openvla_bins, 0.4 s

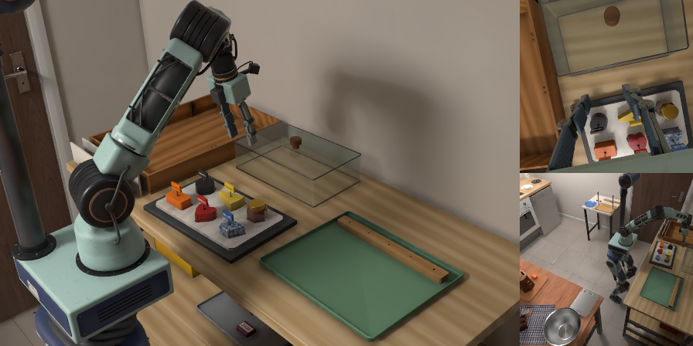R -49 -106 1756, 20 76 61, 71 32 -63, 62. Base. Camera 947, -5 -87 -49

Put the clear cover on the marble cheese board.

194 109 158 123 125 132 115 128 128 128
